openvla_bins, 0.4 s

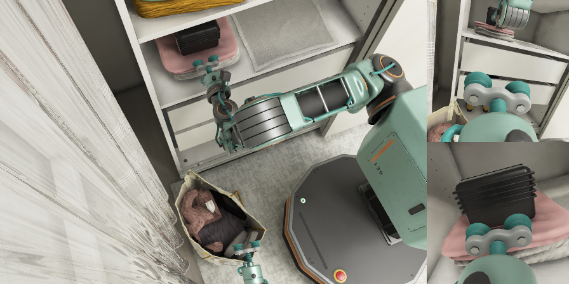R -24 -242 1129, -31 -87 39, 95 -30 9, 40. L 88 274 1029, -18 -93 32, 98 -17 5, 40. Camera 1765, -3 -39 -92

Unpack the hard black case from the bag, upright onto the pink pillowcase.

142 165 100 128 128 128 255 128 128 128 128 128 128 255
